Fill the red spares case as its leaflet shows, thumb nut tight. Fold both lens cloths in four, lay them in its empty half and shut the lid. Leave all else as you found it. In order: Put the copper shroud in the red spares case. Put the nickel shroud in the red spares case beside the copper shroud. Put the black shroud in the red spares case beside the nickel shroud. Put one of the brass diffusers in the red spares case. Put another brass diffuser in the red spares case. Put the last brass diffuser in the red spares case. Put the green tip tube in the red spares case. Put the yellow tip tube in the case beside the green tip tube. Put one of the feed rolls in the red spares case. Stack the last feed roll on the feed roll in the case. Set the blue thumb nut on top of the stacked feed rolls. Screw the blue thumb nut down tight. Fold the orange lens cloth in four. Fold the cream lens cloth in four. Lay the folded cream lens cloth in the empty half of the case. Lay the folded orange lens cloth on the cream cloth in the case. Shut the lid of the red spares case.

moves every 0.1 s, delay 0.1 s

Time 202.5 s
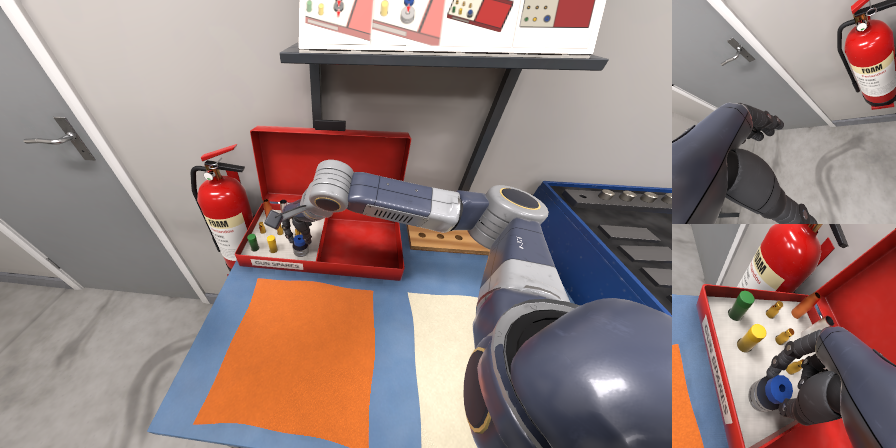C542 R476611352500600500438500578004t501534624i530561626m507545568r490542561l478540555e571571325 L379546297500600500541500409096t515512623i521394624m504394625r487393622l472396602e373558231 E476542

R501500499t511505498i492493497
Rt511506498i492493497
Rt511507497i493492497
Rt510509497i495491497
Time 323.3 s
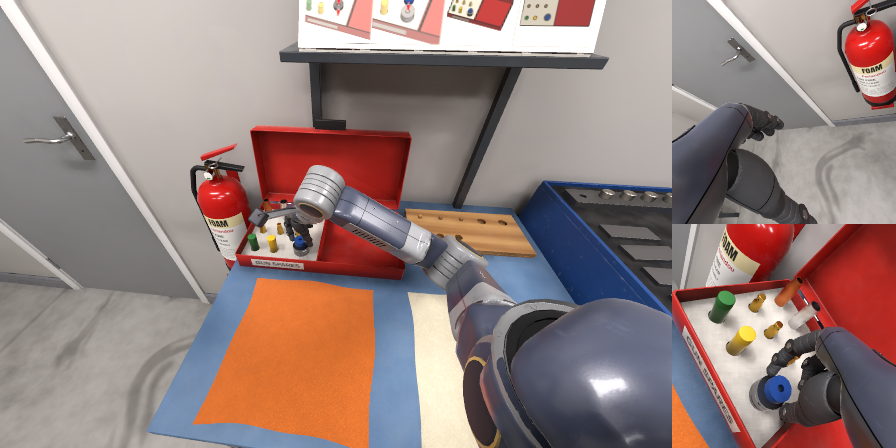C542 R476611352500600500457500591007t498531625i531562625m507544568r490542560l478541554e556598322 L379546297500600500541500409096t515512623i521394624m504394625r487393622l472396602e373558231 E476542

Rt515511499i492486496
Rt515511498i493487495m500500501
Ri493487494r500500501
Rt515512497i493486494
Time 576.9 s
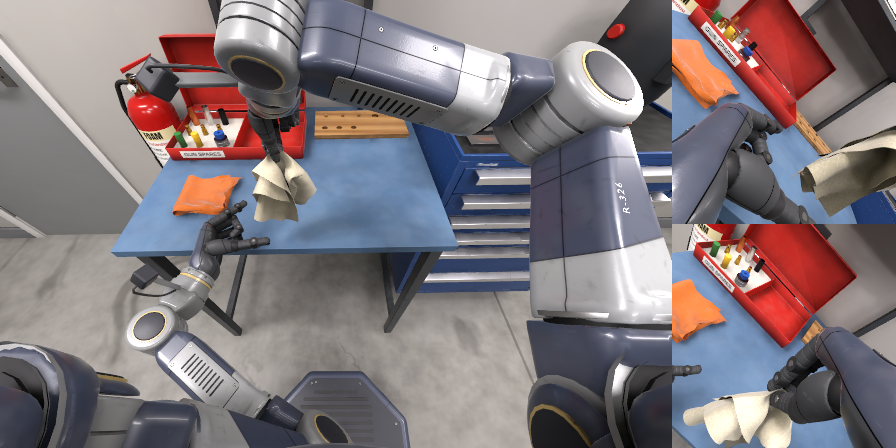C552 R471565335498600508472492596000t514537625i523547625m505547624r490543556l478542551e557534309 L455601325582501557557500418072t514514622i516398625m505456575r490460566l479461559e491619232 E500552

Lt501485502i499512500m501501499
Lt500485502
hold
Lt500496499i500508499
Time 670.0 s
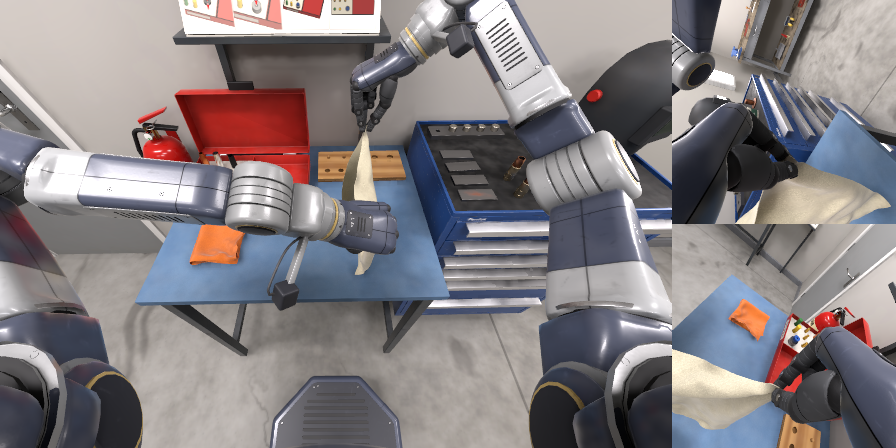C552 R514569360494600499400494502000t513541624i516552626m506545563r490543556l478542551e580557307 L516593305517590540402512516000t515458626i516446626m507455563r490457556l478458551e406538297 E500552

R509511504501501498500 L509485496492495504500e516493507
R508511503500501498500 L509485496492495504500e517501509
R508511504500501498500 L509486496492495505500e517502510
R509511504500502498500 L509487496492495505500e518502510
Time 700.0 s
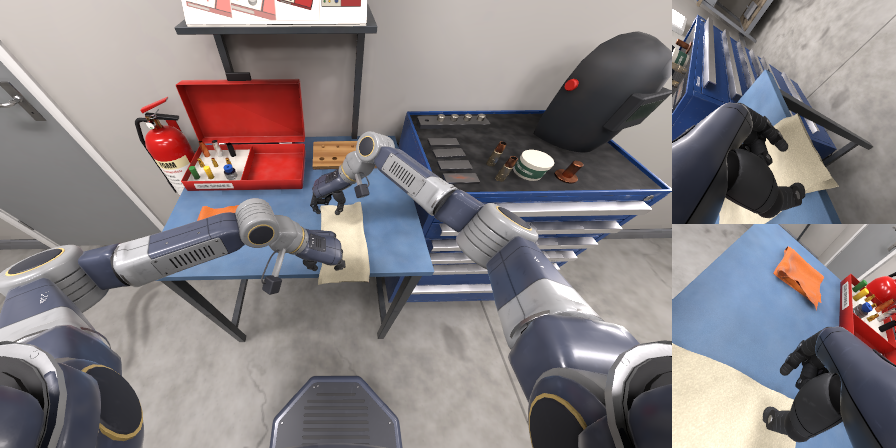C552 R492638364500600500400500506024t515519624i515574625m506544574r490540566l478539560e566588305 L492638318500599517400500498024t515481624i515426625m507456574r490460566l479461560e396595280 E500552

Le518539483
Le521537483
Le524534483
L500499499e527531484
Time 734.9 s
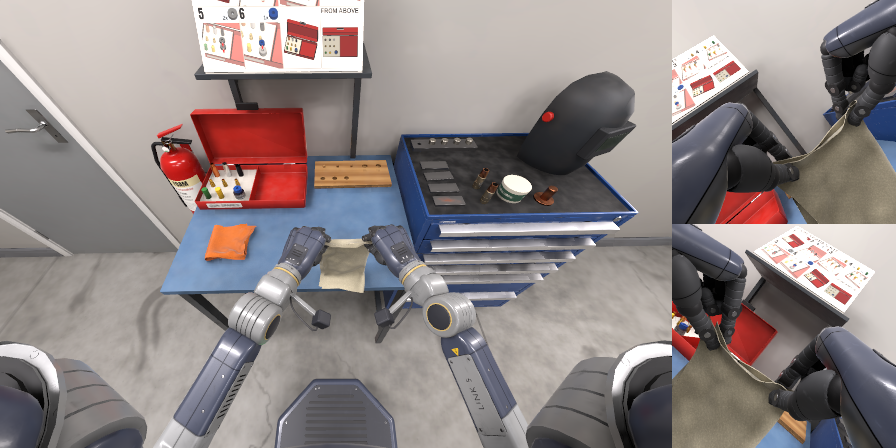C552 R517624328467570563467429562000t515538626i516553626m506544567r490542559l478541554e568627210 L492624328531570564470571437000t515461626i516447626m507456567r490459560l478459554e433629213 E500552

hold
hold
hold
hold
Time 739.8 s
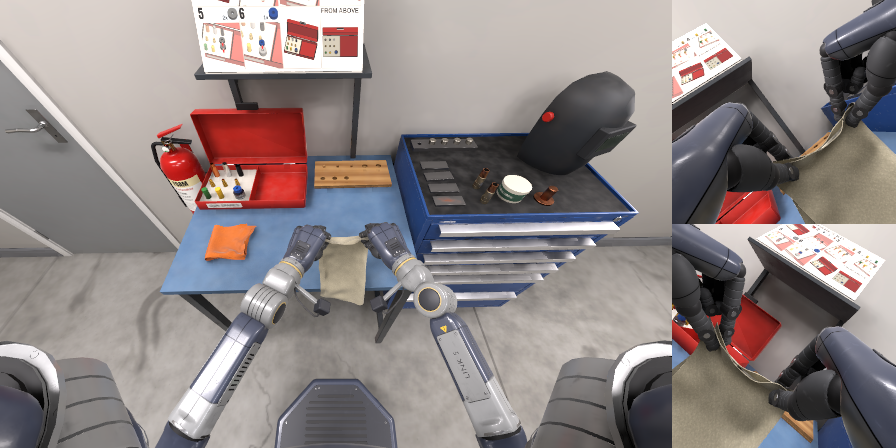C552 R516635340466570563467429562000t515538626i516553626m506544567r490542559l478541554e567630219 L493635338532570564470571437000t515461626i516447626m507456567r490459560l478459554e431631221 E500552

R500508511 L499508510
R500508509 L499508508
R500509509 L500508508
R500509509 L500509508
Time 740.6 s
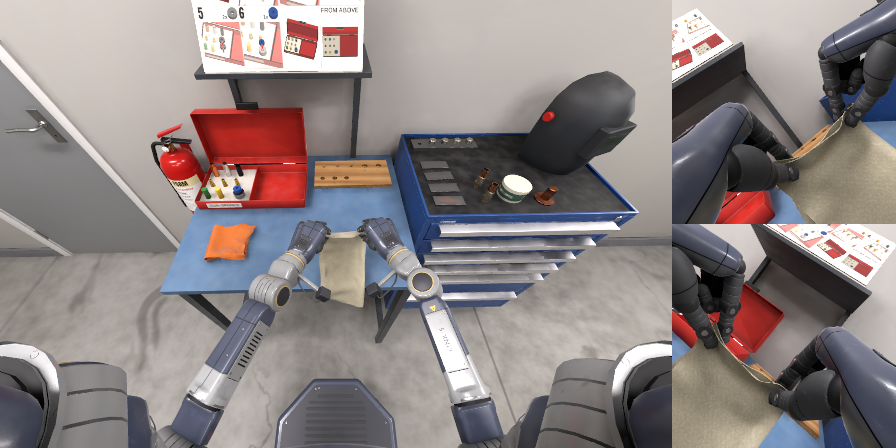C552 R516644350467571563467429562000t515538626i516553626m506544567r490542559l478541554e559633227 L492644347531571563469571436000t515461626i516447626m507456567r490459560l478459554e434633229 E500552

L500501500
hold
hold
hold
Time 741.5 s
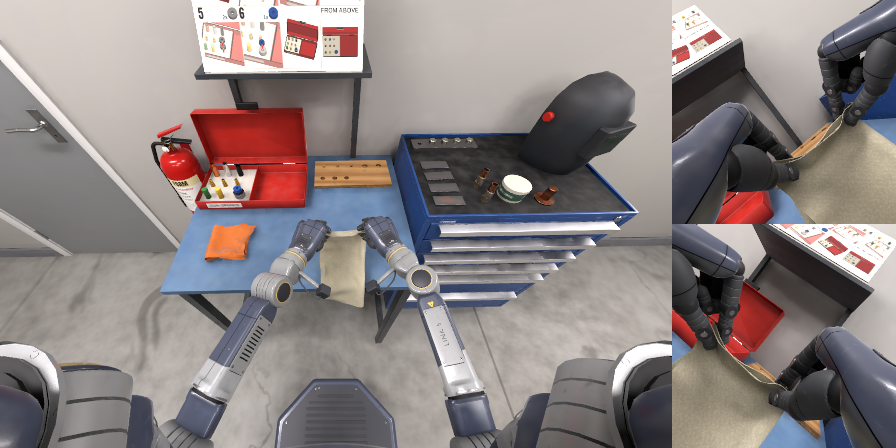C552 R516645352467571563467429562000t515538626i516553626m506544567r490542559l478541554e556634230 L492645350531571564469571436000t515461626i516447626m507456567r490459560l478459554e434633231 E500552

R500502506 L499502506e504501505
R500503506 L500502505501500500500e504501505
R500504506 L500504506e503501506
R500507507 L500508507e505501506
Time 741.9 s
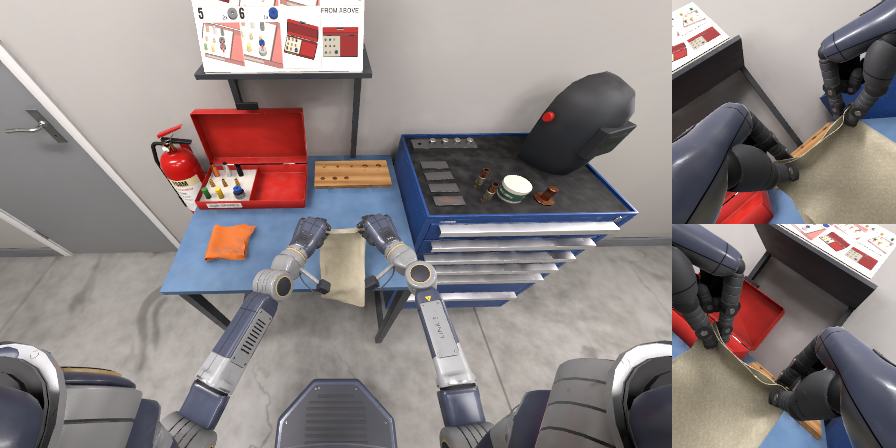C552 R516646355467571563467429562000t515538626i516553626m506544567r490542559l478541554e553634231 L492646352531570564470571437000t515461626i516447626m507456567r490459560l478459554e436634233 E500552

R500507507 L499512505498499501500e521502500
R500507507 L499509505499500501500
R501508506 L500505507501500500500e541500497
R501508507 L501506507e537499501
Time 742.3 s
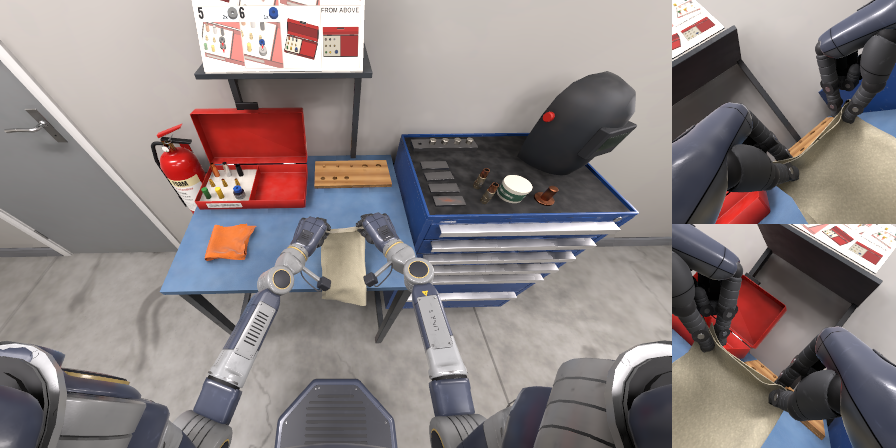C552 R516650359467571563467429562000t515538625i516553626m506544567r490542559l478541554e549634235 L492650355531571563469570436000t515461626i516447626m507456567r490459560l478459554e448634233 E500552

R500505504 L498502507502500500500e524499503
hold
hold
R499499499
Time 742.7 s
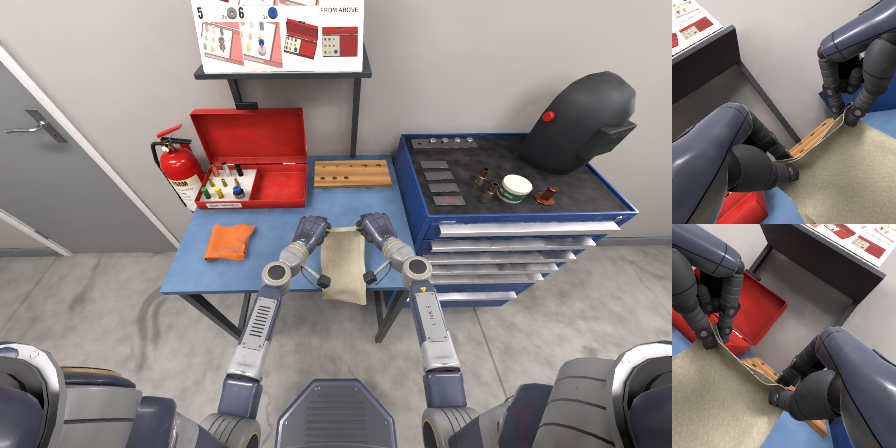C552 R516652360467571563467429562000t515538625i516553626m506544567r490542559l478541554e547634236 L492652358531570564469571437000t515461626i516447626m507456567r490459560l478459554e454634233 E500552

hold
hold
hold
R500502502 L500502502
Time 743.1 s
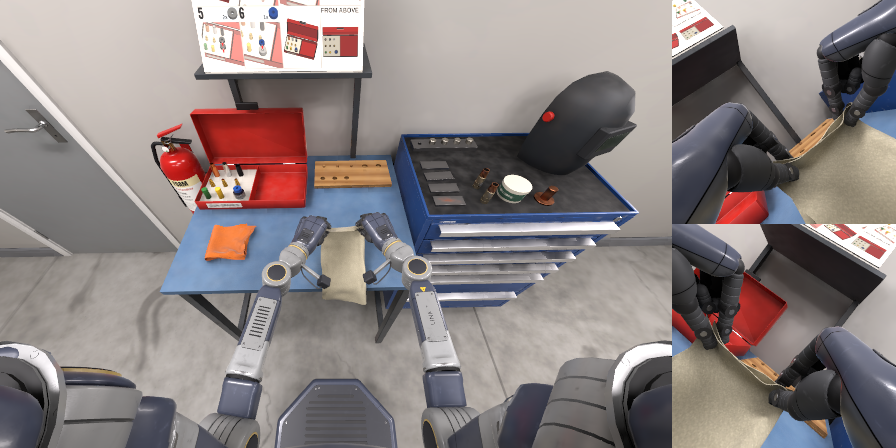C552 R516652361467571563467429562000t515538625i516553626m506544567r490542559l478541554e547634237 L492652358531570564469571437000t515461626i516447626m507456567r490459560l478459554e454634234 E500552

R500504505 L500504504
R500505507 L499505506
R500505507 L500505506
R500505507 L500505506
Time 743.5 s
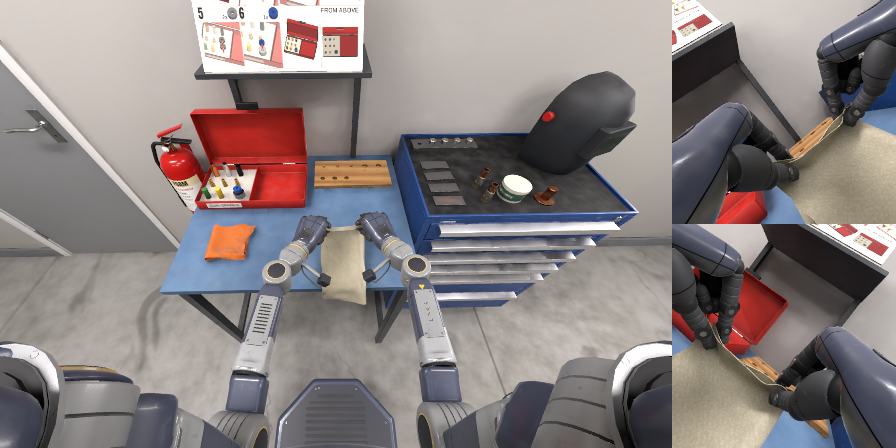C552 R516654363467571563467429562000t515538625i516553626m506544567r490542559l478541554e544634240 L492654360531570564469571437000t515461626i516447626m507456567r490459560l478459554e460633236 E500552

R500505507 L500505505
R500505507 L499505505
R500504506 L499505505
R500502503
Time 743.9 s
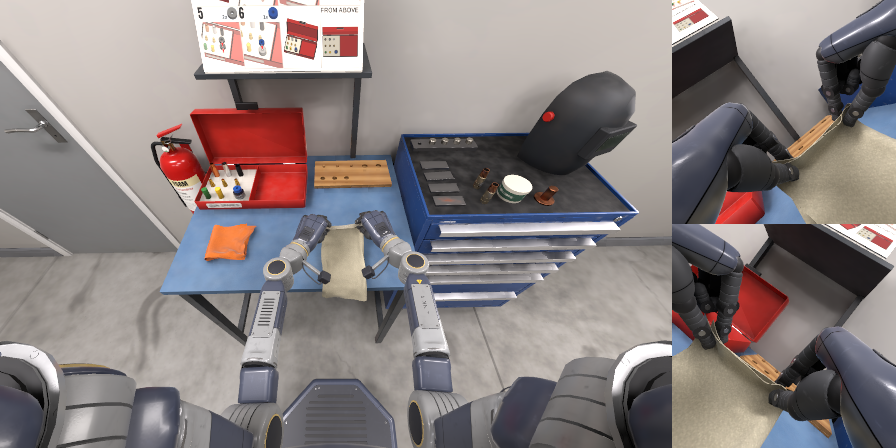C552 R516656366467571563467429562000t515538625i516553626m506544567r490542559l478541554e542634243 L492656363531570564469571437000t515461626i516447626m507456567r490459560l478459554e464632238 E500552

L500500500
L500499499
hold
hold
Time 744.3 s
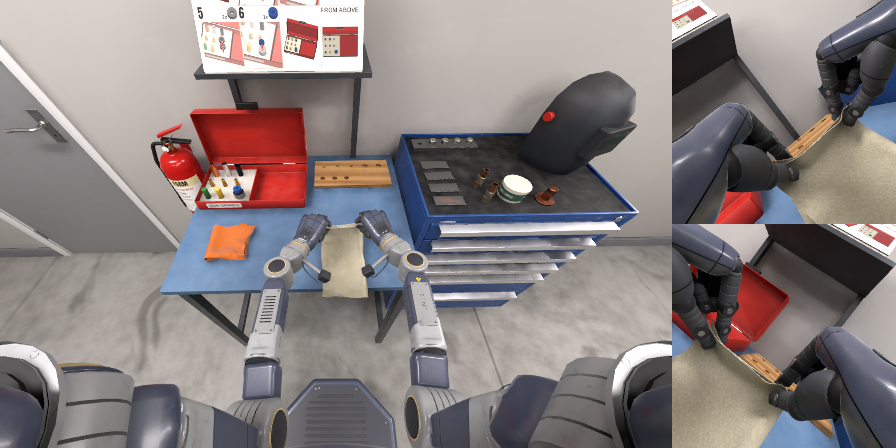C552 R516657367467571563467429562000t515538625i516553626m506544567r490542559l478541554e541634244 L492657364531570564469571437000t515461626i516447626m507456567r490459560l478459554e465632239 E500552

hold
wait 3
R500502493 L500502493
R500504488 L500504489
R500505485 L500505487
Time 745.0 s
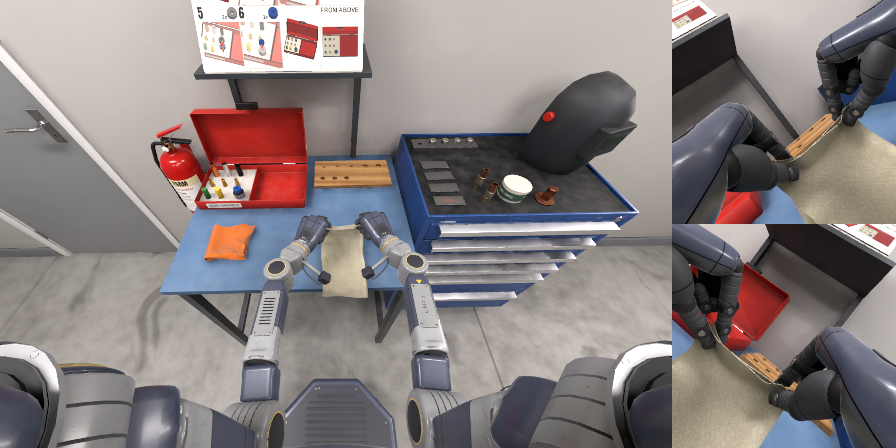C552 R516658365467571562467429562000t515538625i516553626m506544567r490542559l478541554e542634243 L492657362531570564469571437000t515461626i516447626m507456567r490459560l478459554e464632238 E500552

R500505485 L500504486
R501503484 L500503484
R501500482501500500500 L500500484501500499500
R501500484 L501495488503500499500
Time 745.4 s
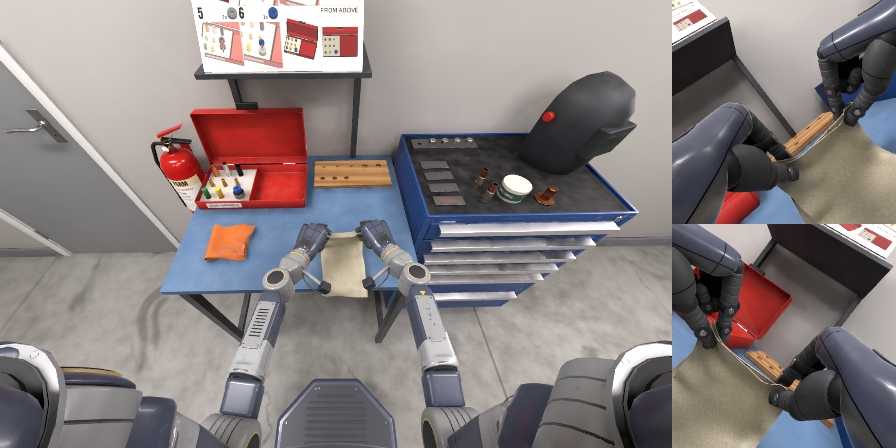C552 R516659359467570563467429562000t515538625i516553626m506544567r490542559l478541554e547634237 L492659356531570564470571437000t515461626i516447626m507456567r490459560l478459554e454634234 E500552

R501500487501499501500 L501497490
R501499489 L500502488500500500500
R501499490501500500500 L499503488
R502500487 L502501486500500499500
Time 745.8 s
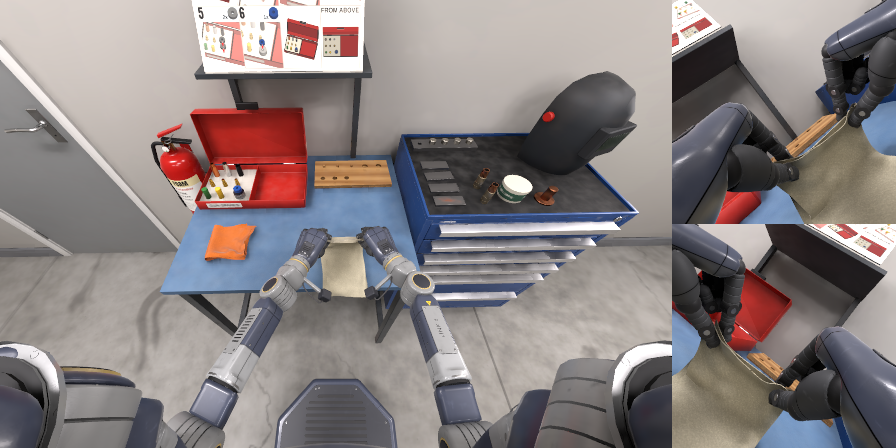C552 R517659354466569563467428561000t515538625i516553626m506544567r490542559l478541554e553634231 L492659352531569565470572438000t515461626i516447626m507456567r490459560l478459554e439634233 E500552

R502499483502500501500 L502500484501500499500
R502501482 L502501482502500499500
R502503483502500501500 L502502483502500499500
R501504484503500502500 L502504484503500499500
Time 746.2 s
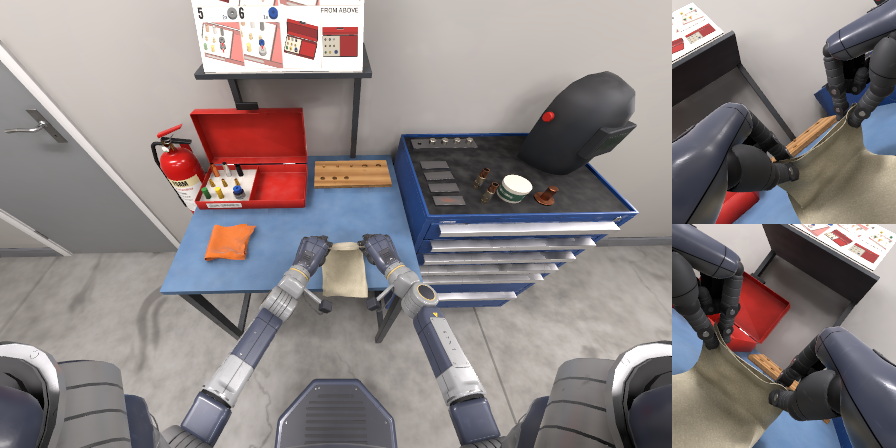C552 R517660348465568565468427560000t515538625i516553626m506544567r490542559l478541554e560633226 L493659346532567567471574439000t515461626i516447626m507456567r490459560l478459554e436633228 E500552

R501505484 L502505485503500499500
R501505484502500501500 L501504485502500499500
R501504484503500501500 L502504485502500498500
R502504484503500502500 L502504485503500498500
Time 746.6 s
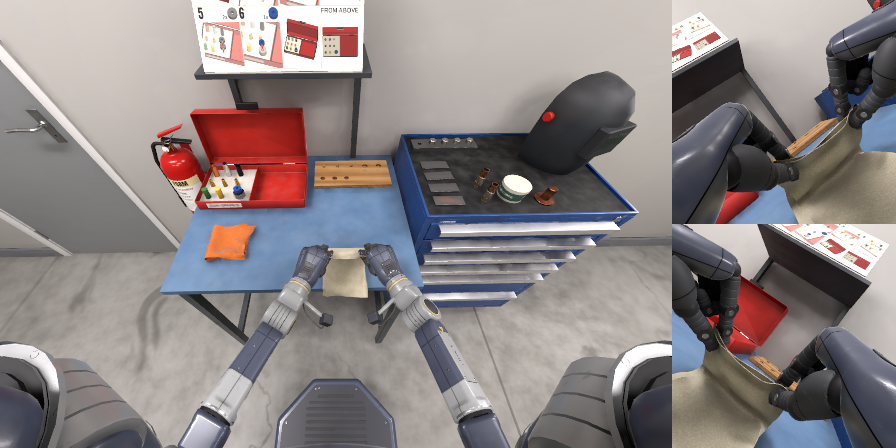C552 R518662340464564568470423557000t515538625i516553626m506544567r490542559l478541554e563631219 L494661339534564569473577442000t515461626i516447626m507456567r490459560l478459554e438632220 E500552

R501504484503500502500 L501504485503501499500
R501505485502500501500 L501505486503501499500
R500506487502500501500 L501507487502500499500
R500507488502499501500 L500507489502500499500
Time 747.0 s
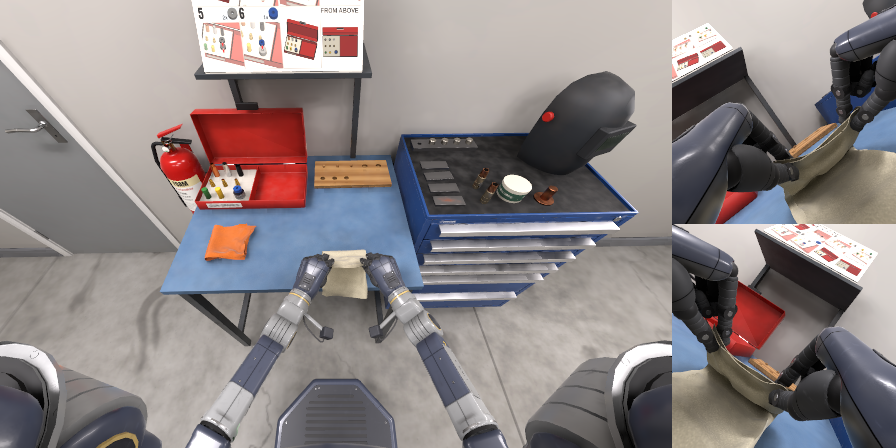C552 R519664335463561570471421554000t515538625i516553626m506544567r490542559l478541554e563630216 L494664334535561571473579445000t515461626i516447626m507456567r490459560l478459554e439631217 E500552

R500507489502499501500 L500507488502500499500
R500507488502500501500 L500507488502500499500
R501507488502500501500 L500506488502500499500
R501507488502500501500 L501507488502500499500
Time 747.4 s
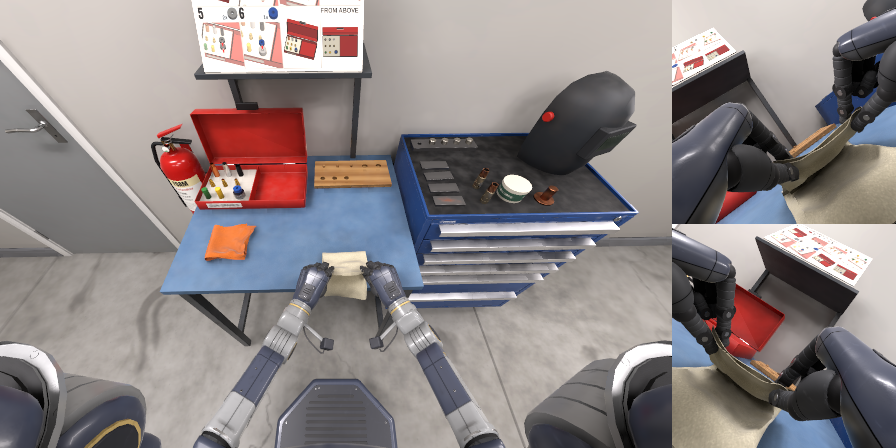C552 R519667330462558572472419551000t515538625i516553626m506544567r490542559l478541554e562629213 L494666330536558573475582448000t515461626i516447626m507456567r490459560l478459554e441630214 E500552

R500506488502500501500 L500508488502500499500e509498493
R500505491502500501500 L500505491502500499500
R500503495
hold
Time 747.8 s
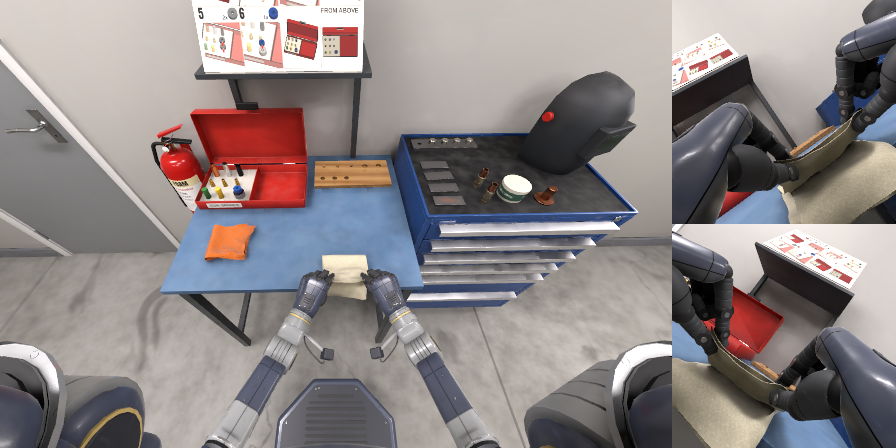C552 R519669326461556573473417549000t515538625i516553626m506544567r490542559l478541554e562628211 L495669326536556575476583450000t515461626i516447626m507456567r490459560l478459554e444629211 E500552

hold
hold
R500501497 L500502496
R500503494501500501500 L500504494501500499500
R500505492502500501500 L500505493502500499500e506499498
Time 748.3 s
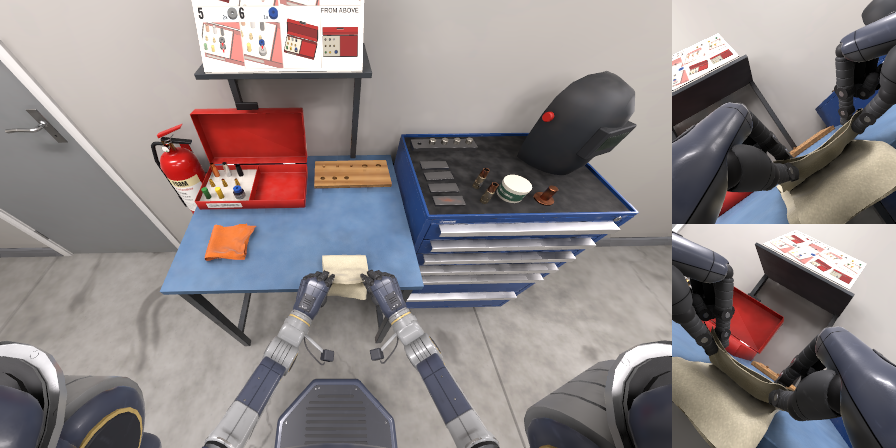C552 R519670326461556573474417549000t515538625i516553626m506544567r490542559l478541554e562628211 L495670325536555575476583450000t515461626i516447626m507456567r490459560l478459554e444629211 E500552

R500505492 L500504494e508499498
R500504492501500500500 L500504494501500499500e506499498
R500504492502500501500 L500504494501500499500e505499498
R500504494 L499504494502500499500e505499499
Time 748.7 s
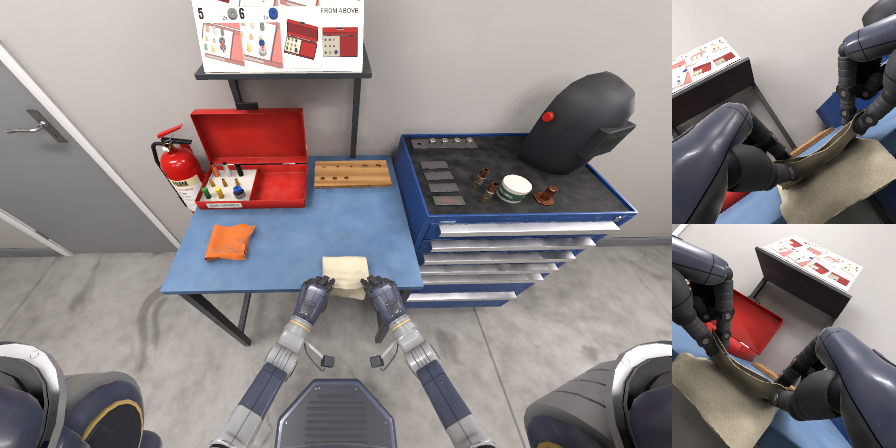C552 R519672322460554575474416547000t515538625i516553626m506544567r490542559l478541554e561628210 L495672322537553576477585452000t515461626i516447626m507456567r490459560l478459554e447629210 E500552

R499503495 L500503495e505499499
R499503495501500500500 L500503495e505499499
R500502495501500501500 L500503495501500500500e505500498
R500502495501500501500 L500503495e505500499
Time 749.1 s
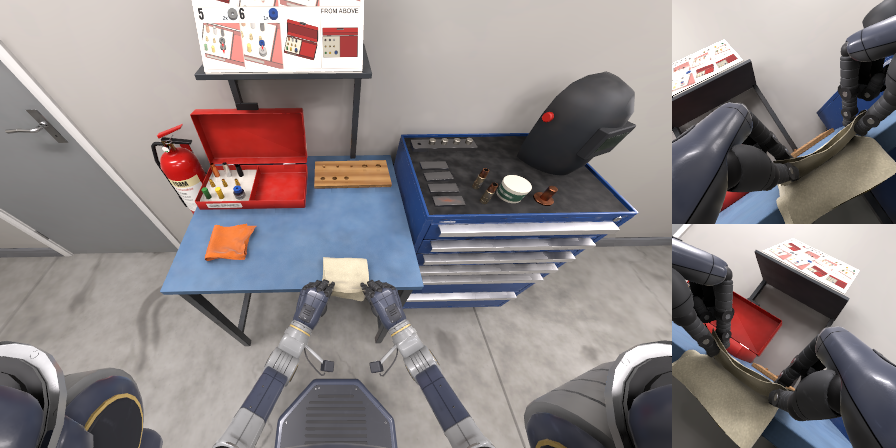C552 R519674320460552576475415546000t515538625i516553626m506544567r490542559l478541554e561628209 L495673321537552577478586453000t515461626i516447626m507456567r490459560l478459554e449629209 E500552

R500503494 L500503495501500499500e505499499
R500503494501500500500 L500502495e505499500
R500503495502500501500 L500502496501500500500e505500500
L500501497e503500500
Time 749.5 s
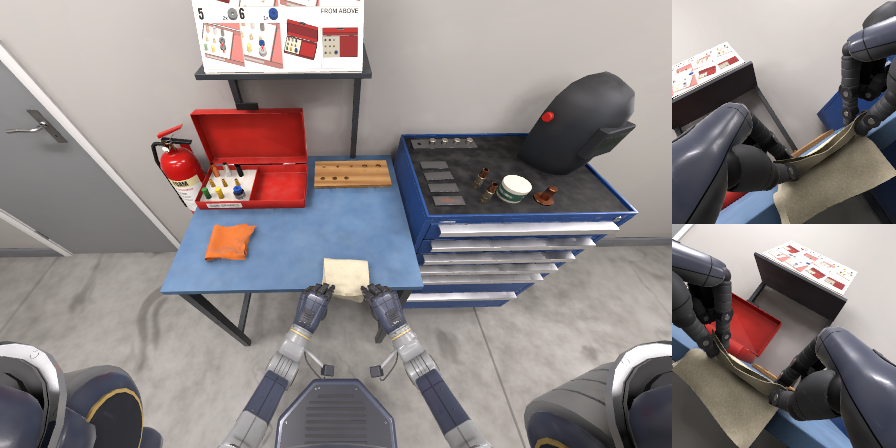C552 R519675318460551576476414544000t515538625i516553626m506544567r490542559l478541554e560628209 L495674319538550578478587455000t515461626i516447626m507456567r490459560l478459554e451628209 E500552

R500500499500500500500 Le501500500
hold
hold
hold
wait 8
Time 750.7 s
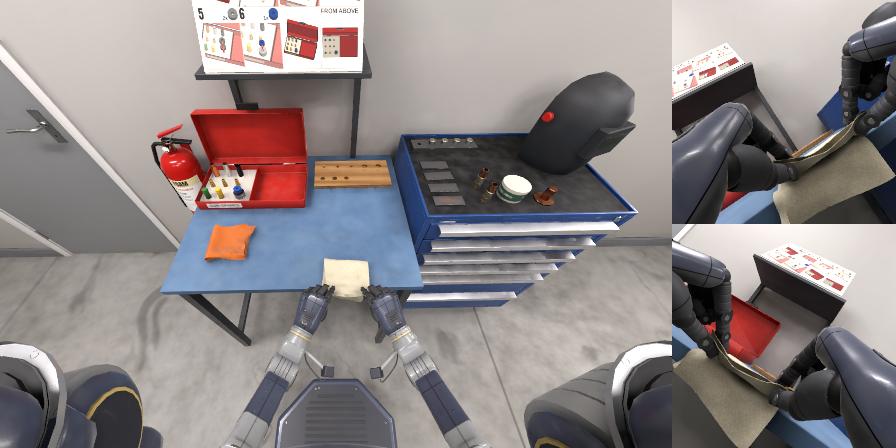C552 R519675318459550576476413544000t515538625i516553626m506544567r490542559l478541554e560628209 L495675318538550578478587455000t515461626i516447626m507456567r490459560l478459554e452628208 E500552

R498500500 L498500500
R496500499 L496501500e504500500
R496500499 L496501499e506500500
R496500499 L496500499e505500500
R496501499 L496500499e504500500
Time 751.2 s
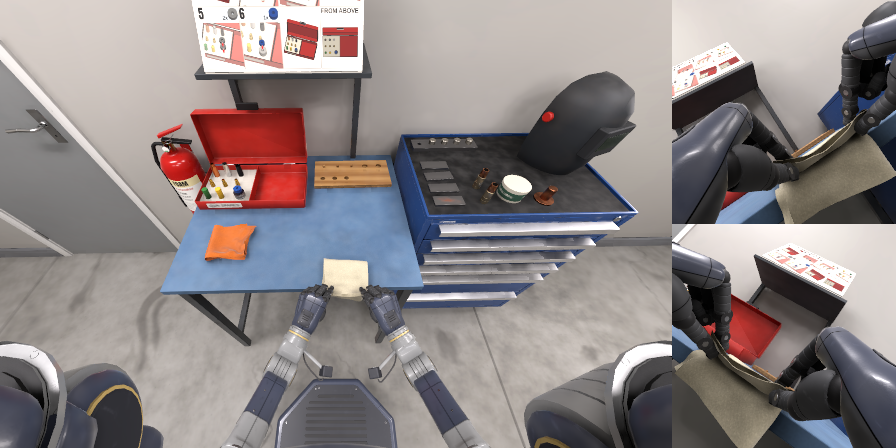C552 R518675318459550576476413544000t515538625i516553626m506544567r490542559l478541554e560628209 L494675318538550578478587455000t515461626i516447626m507456567r490459560l478459554e453628208 E500552

R496501499 L496501500e504500501
Le503500501
hold
L500499499
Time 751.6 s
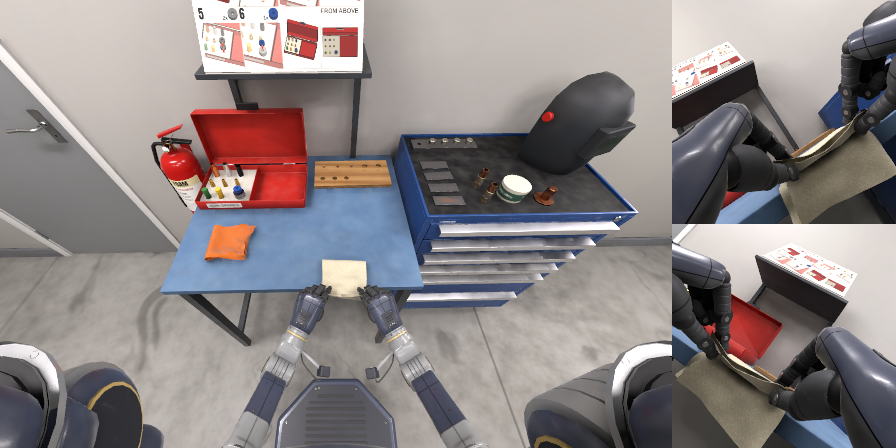C552 R517675318459550577476413544000t515538625i516553626m506544567r490542559l478541554e560628209 L492675319538550578478587455000t515461626i516447626m507456567r490459560l478459554e455628208 E500552

hold
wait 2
L500499500
L500498500t500491497i501507498m500500501r500500501l501501501e504500500
L501497500t500498498i500500499m500500504r500501503l500500502e507499500
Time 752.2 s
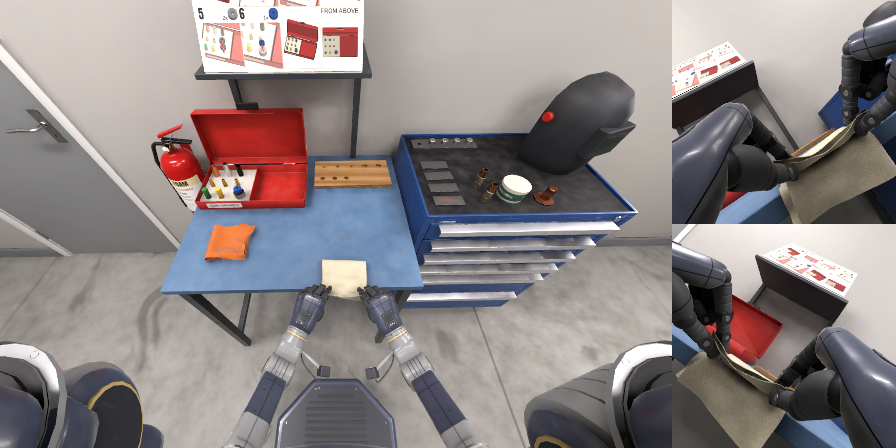C552 R517676318459550577476413544000t515538625i516553626m506544567r490542559l478541554e560628209 L492675319538550578478587455000t515461626i516447626m507456567r490459560l478459554e455628208 E500552

Lt500497498i500501499m500500506r500501505l501501505e507499500
L501498497t500506498i498489500m500500506r500501505l500501504
L500498495t500513498i498480500r500501503e506498497
L500498494t500514498i498478499r500500502l500500501e508497496
